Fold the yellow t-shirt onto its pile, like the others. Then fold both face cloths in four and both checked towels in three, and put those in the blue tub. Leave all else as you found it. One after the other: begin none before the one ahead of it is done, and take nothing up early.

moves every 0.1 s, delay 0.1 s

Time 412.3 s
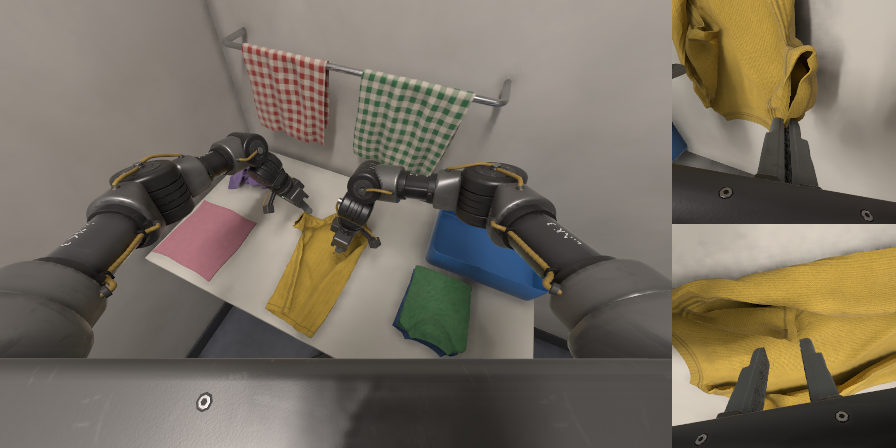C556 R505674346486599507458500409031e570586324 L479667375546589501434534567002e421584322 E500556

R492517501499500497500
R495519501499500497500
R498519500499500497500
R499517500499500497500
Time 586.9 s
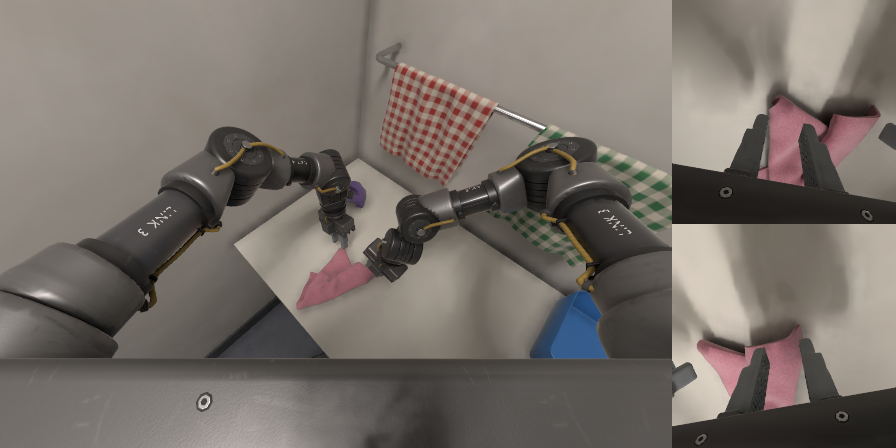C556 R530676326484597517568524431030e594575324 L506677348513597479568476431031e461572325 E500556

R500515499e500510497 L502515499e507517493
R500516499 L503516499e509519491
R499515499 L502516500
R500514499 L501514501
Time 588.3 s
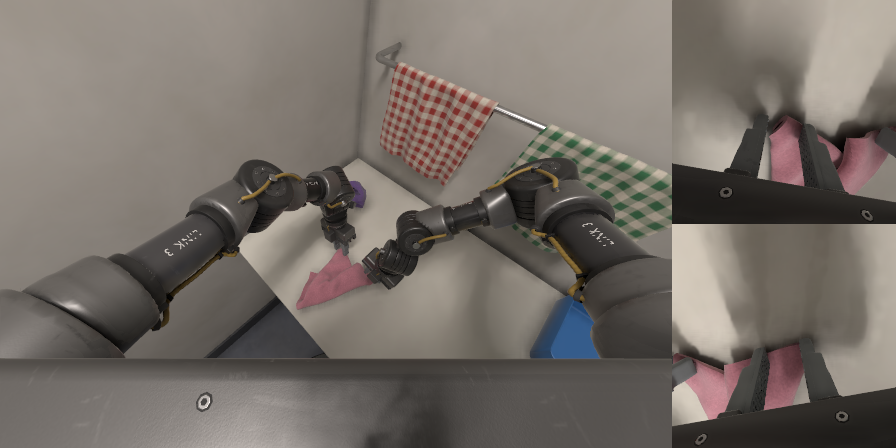C556 R530687326483597518568525431030e593583322 L507687348513597479568476431031e468583319 E500556

R500503500 L499503500
L500503500
R500503500500501500496 L500503500500500500495
hold
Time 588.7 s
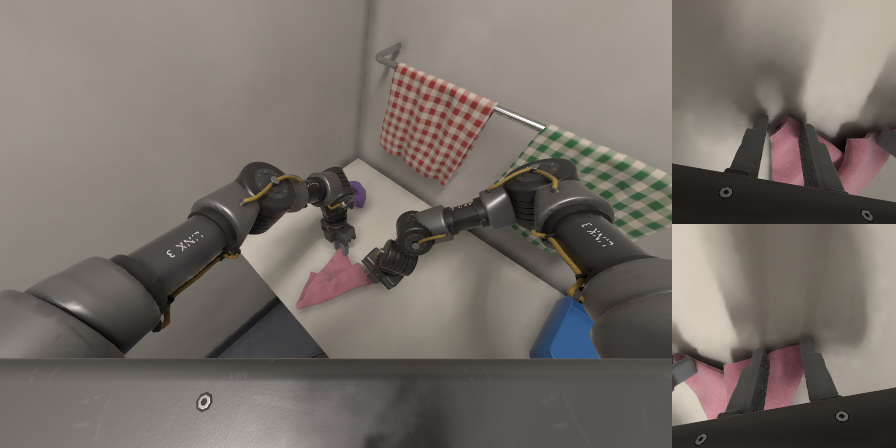C556 R530687326483597518568525431030e593583322 L507687349513597480568477431026e468584319 E500556

R499503501499500500490 L501503499500500499495
L501503499
R499502501500500500495 L501502498499501500495
L502503498
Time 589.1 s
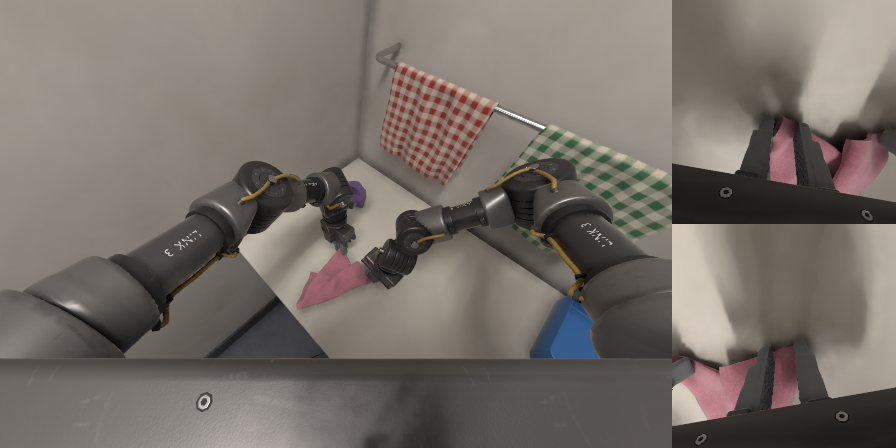C556 R530688326483597517568524430015e593583322 L507688348513597479568476431016e468584319 E500556

R500502501500500501495 L502502498500500500494
R499503501 L502503498
R499502501500500500497 L501502499500500499497
R499503501 L501502498
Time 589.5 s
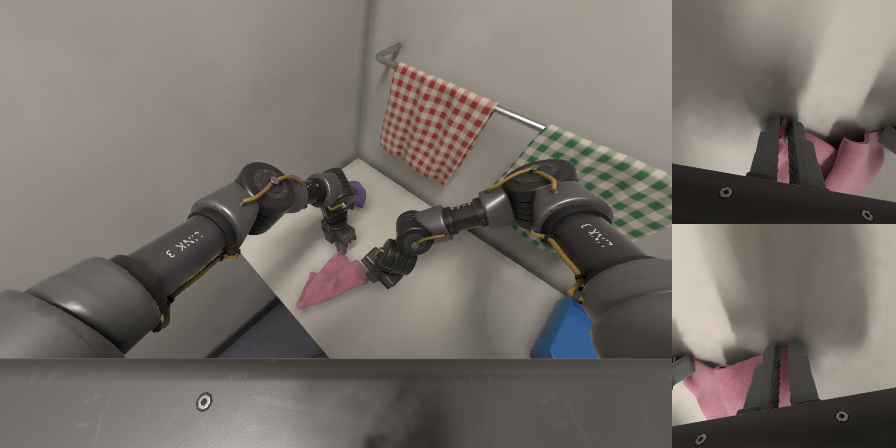C556 R530688326483597517568525431004e593583322 L507688348513597480568476430007e468584319 E500556

R499503501500500500495
L501503499
R499502501
hold
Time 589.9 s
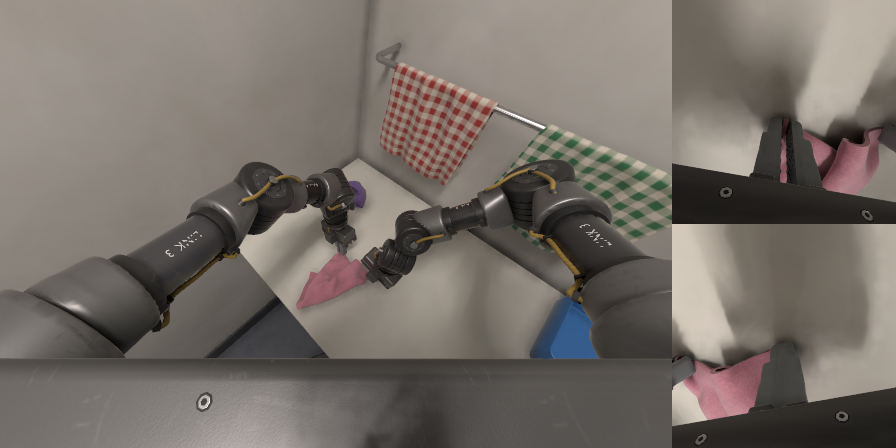C556 R529688327483597517568525431000e592583322 L508688348513597480568476430007e468584319 E500556

hold
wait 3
R500500501500500499510
R500497501
R500494501499500498500 L500502499
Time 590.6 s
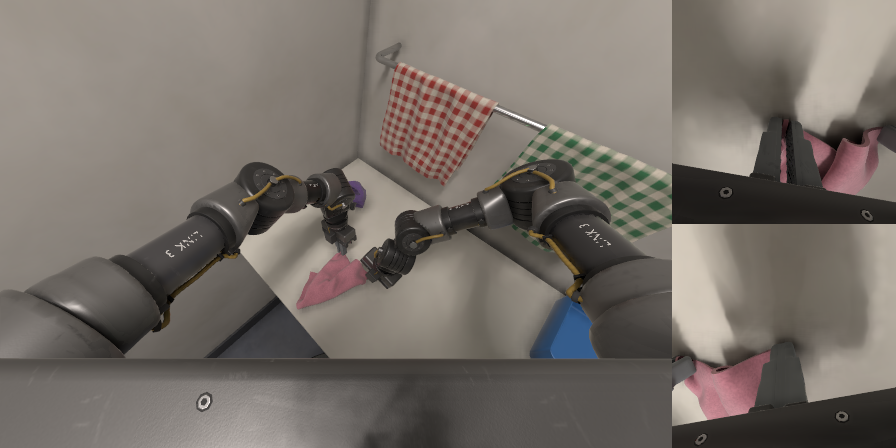C556 R529688327483597517568524431000e592583322 L508688348513597479568476430007e468584319 E500556

R500491501498500498514
R498488502497500497500
R496487502497500497507
R495489503497500497500
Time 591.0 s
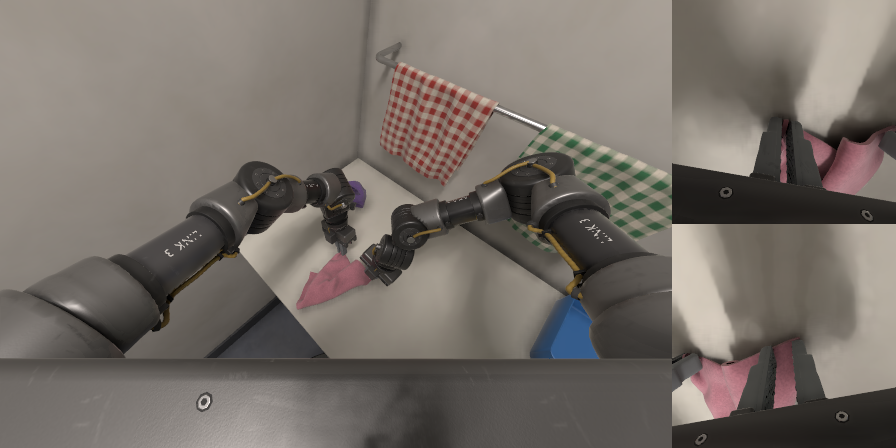C556 R529683327487598514569520430023e589579324 L508688347513597479568476430007e467583319 E500556

R495491504497500497503
R495493504498500498500
R496495503499500499500
R498498502499500499500
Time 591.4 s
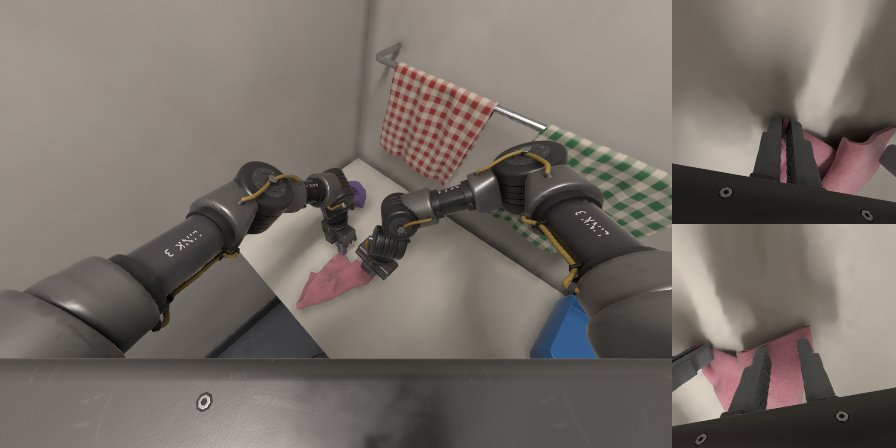C556 R527680328490599511569515429027e585576326 L508688347514597479568476430007e468583319 E500556

hold
R500500500
hold
hold
hold
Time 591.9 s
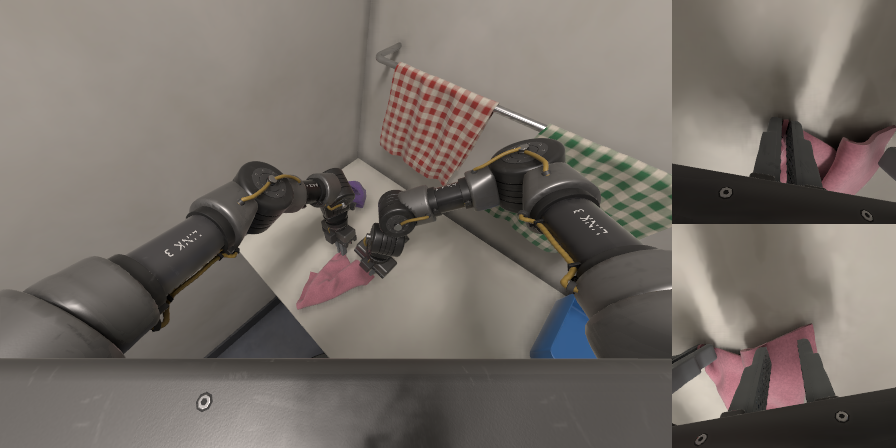C556 R527679329491599510569514429027e584576326 L508688347514597479568476430007e468583319 E500556

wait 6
R500502499499500499500 L500501500499500500500
R500503499498500499497 L500500500
R501505498497500498500 L500498500499500500500
R501506498496500497500 L499496500499500499500
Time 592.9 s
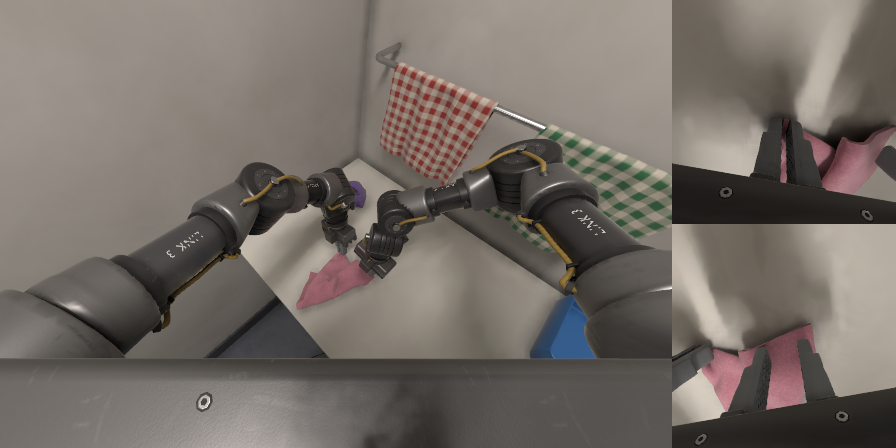C556 R527680328492599508569512429027e583577326 L508688347514597478568475431007e468583319 E500556

R501508498496500496500 L498494501498500498500
R500508498497500497500 L497493502498499498500
R500508498497500497500 L497493504498499498495
R501508499 L496493504497500498500
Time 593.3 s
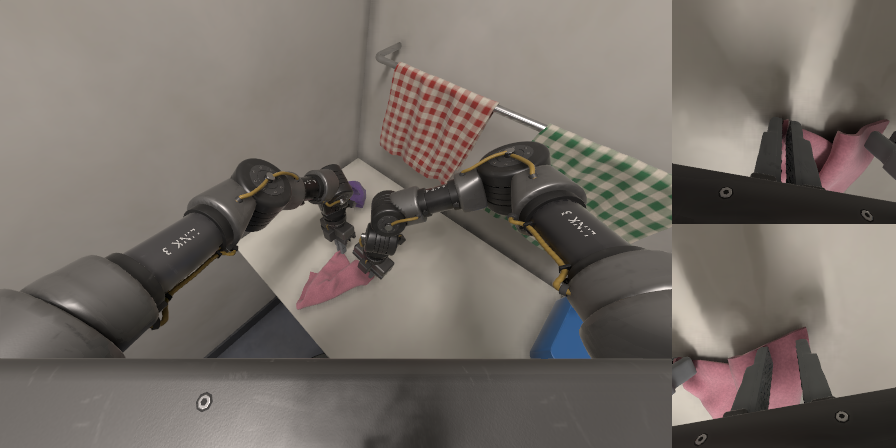C556 R527684327497600503570505429024e579579326 L507685348516596476567471432006e466582320 E500556

R500508499498500498500 L496493505497500498500
R500507499 L496494505498500498500
R500505500499500499500 L496496504498500498500
R500503500 L496498502
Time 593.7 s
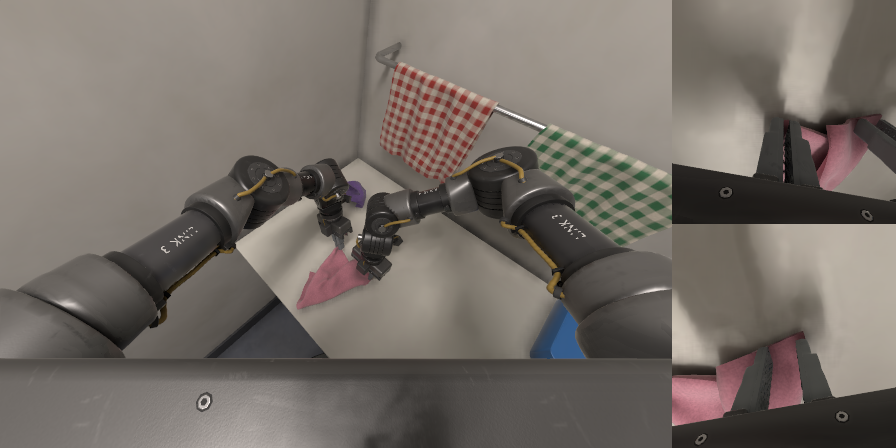C556 R527687327499600500570501429024e576581326 L505682350519594473566467433004e466581320 E500556

L499499501
hold
hold
L500500499
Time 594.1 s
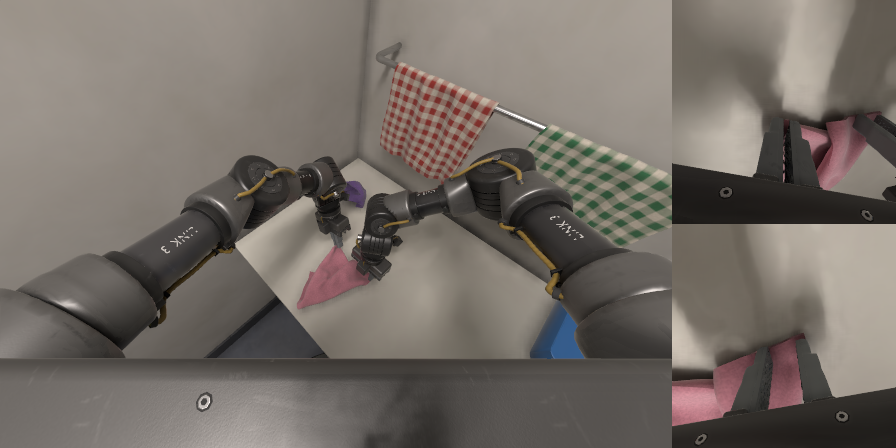C556 R527687327499600500570500429024e576581326 L505682351519594472566466433004e466582320 E500556

hold
hold
hold
R500501500
R500502500
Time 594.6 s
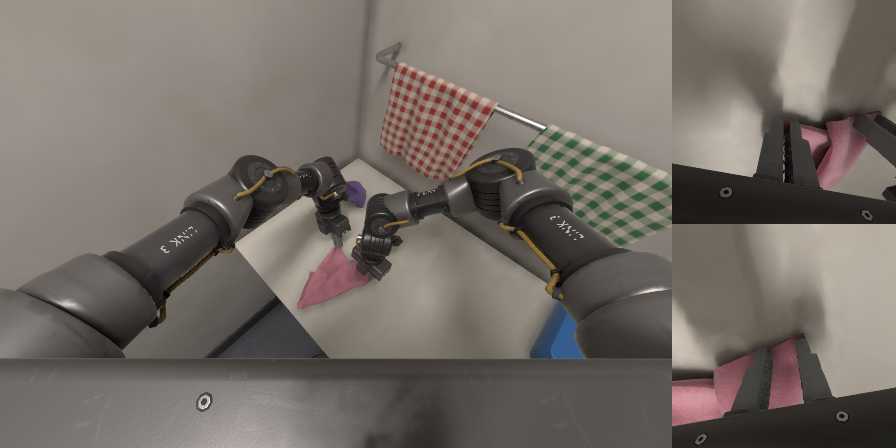C556 R527688327499600500570500428024e576581326 L505682350519594472566466433004e466581321 E500556

R500503500
R500503500
hold
R500502500500500500496
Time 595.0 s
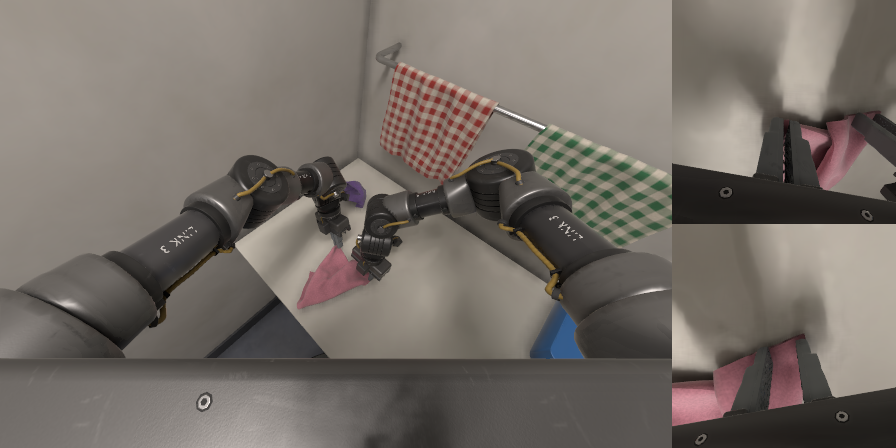C556 R527688327499600500570500428024e576581326 L505682350519594472566466433004e466581321 E500556

hold
R500503500
hold
R500502499500500500496
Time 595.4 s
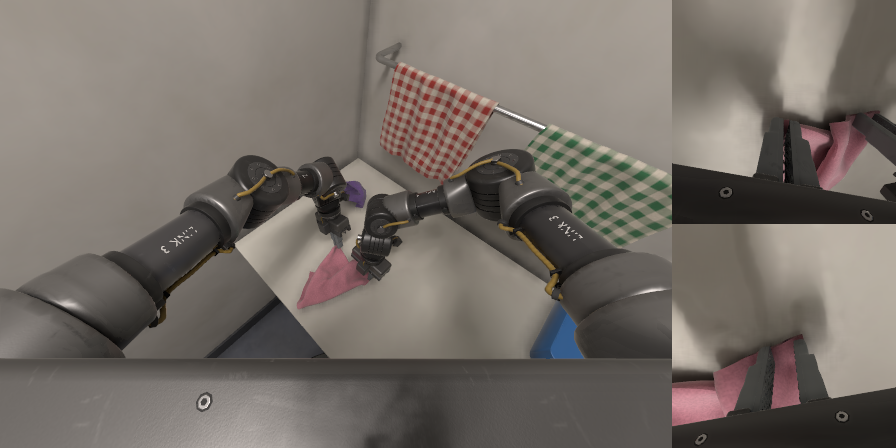C556 R527688327499600500570501428020e576581326 L505682350519594472566466433004e466581321 E500556

hold
R500502500500500499496
hold
R500503499500500500497
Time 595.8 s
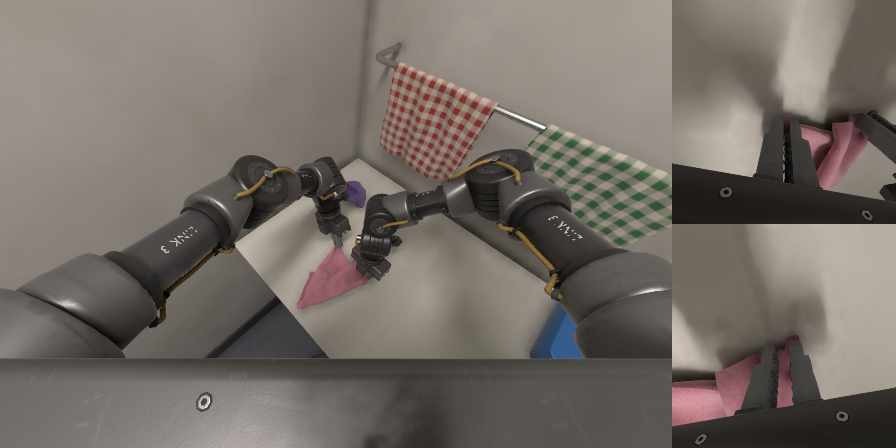C556 R527688327500600500570500428012e576581326 L505682350519594472566466433004e466581321 E500556

hold
R500502499500500500497
hold
hold
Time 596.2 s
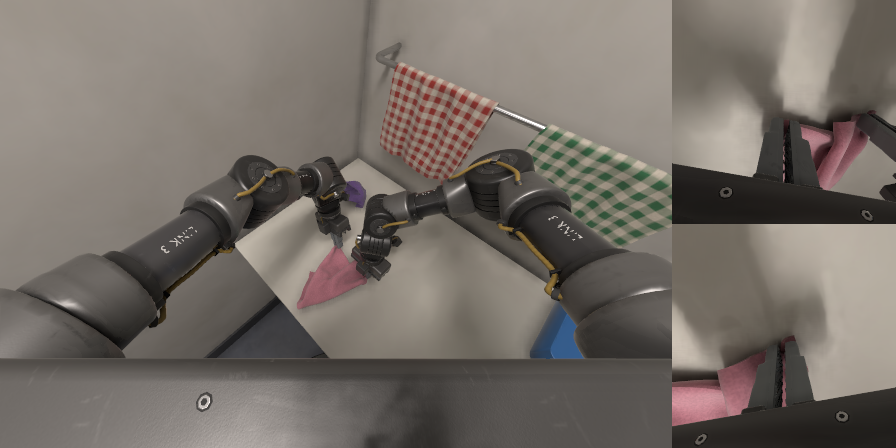C556 R527688327500600501570500428005e576581326 L505682350519594472566466433004e466581321 E500556

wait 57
R501499499500500501500 L499497500501500500500
R501494499501500502500 L499493500502500501500
R501488498502500502500 L499489500504500502500
R501483498502499502495 L499485499505500502500
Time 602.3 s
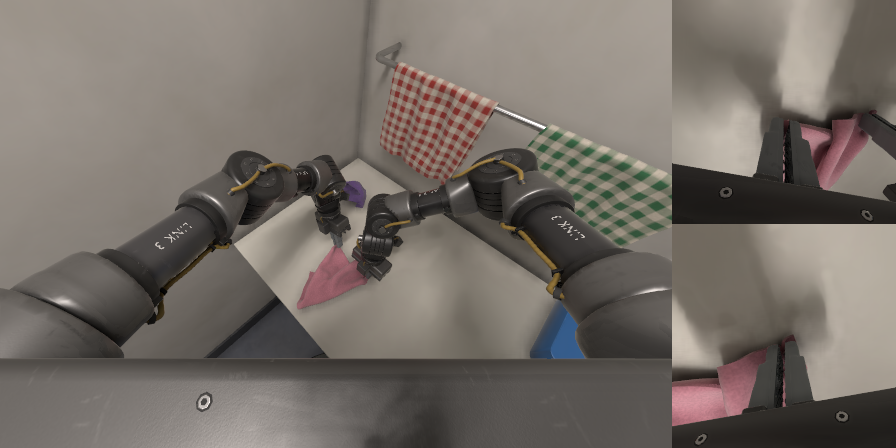C556 R527686327498600501570502428004e579580326 L504680350518595474567469432004e461578323 E500556

R501479497502499503500 L497482499504500501500
R502478495503500503500 L497481499502500501500
R502478495 L497482499502500501500
R502478495502500502500 L497482499502499501500
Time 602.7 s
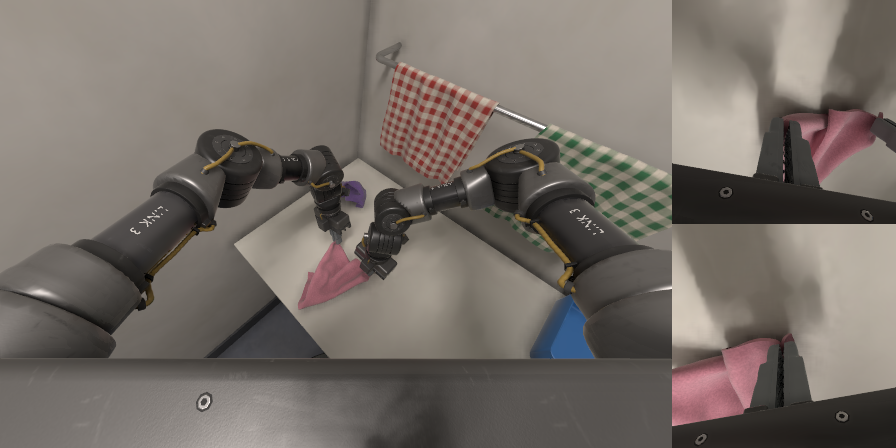C556 R528677325494600505570508429003e584574327 L504673350516597480567474431004e454570327 E500556

R501477494502500502500 L496482499502499501500
R502478493502500502500 L496482499502500502500
R502478493502500502500e508484502 L496481499502500502500
R502478493502500502500e505483502 L496482499502500501500
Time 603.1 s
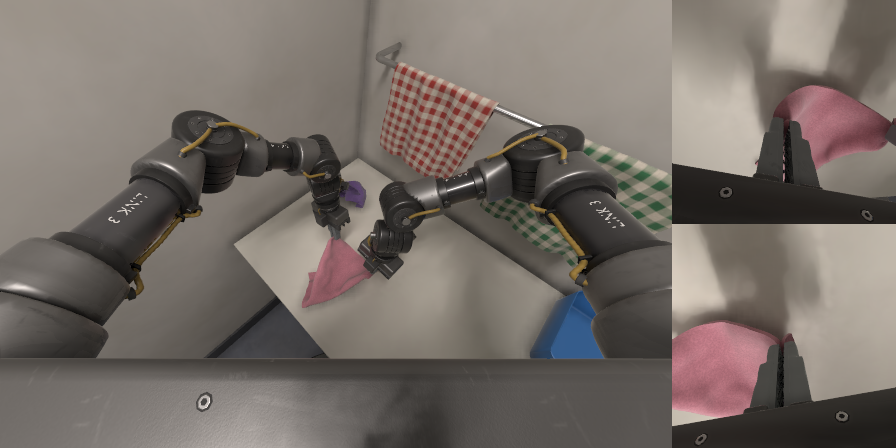C556 R529667323491599508570512429003e588568327 L502665350515597483568478430004e449564329 E500556

R502480493502500502500 L496484499502500501500
R501482493 L496486500502500501500
R501486494501500501500 L497489499502500501500
R501491495501500501500 L497492499
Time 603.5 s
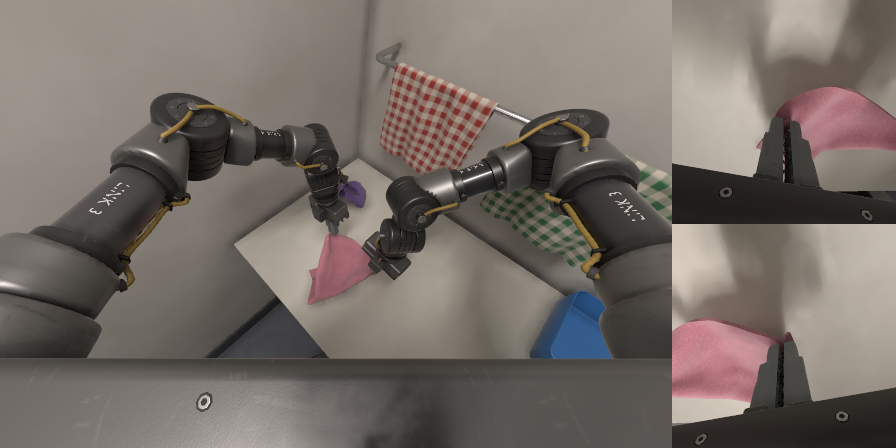C556 R529659320489599511569516430003e590563328 L500658349513598486568481430004e445559330 E500556

R500496498 L498496500
R500498500
hold
R500500500
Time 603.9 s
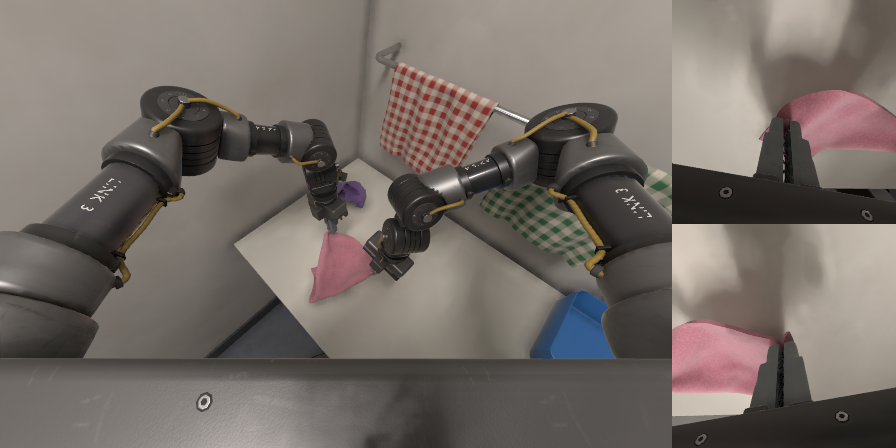C556 R530657319488599512569516430003e590562328 L500656349513598487568481430004e444558330 E500556

hold
L500500499501500501500 B500500498
B500500491
B500500478
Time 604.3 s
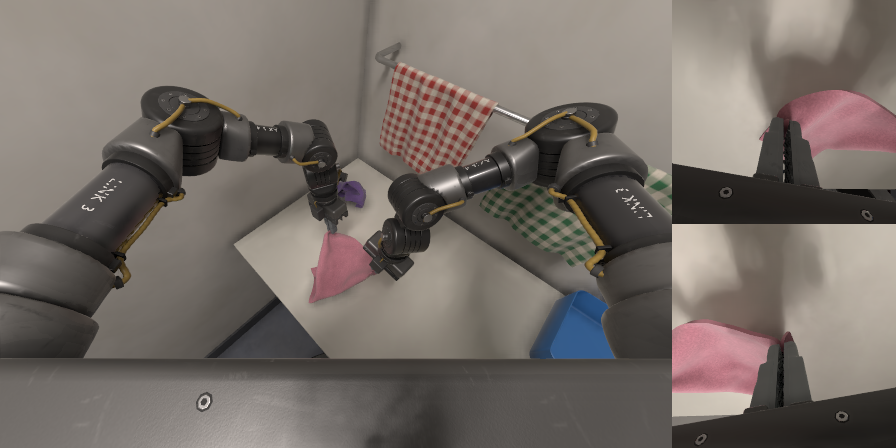C556 R530657319488599511569516430003e591562328 L500657349512598487569482429004e445558330 E500556

L502499501 B500500463
B500500451
R503500499 B500500442
L501500499 B500500433
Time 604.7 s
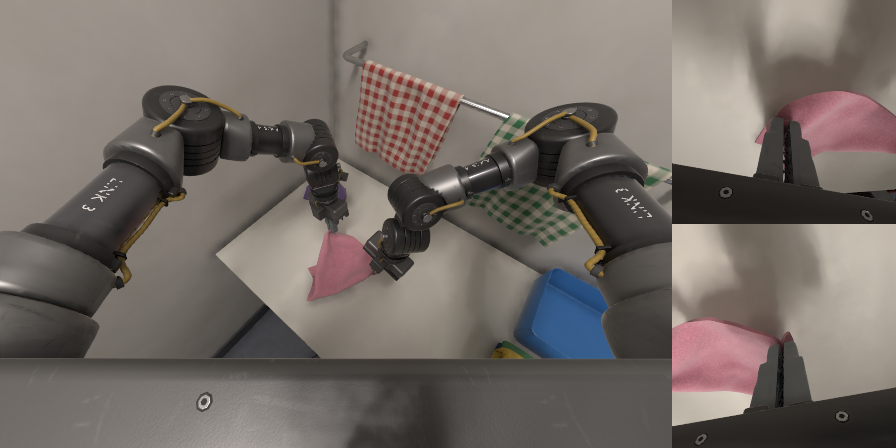C556 R530657319488599511569516430003e590562328 L500656349512598487569482430004e445558330 E500556

B500500428
L501500499 B500500428
B500500430
B500500434
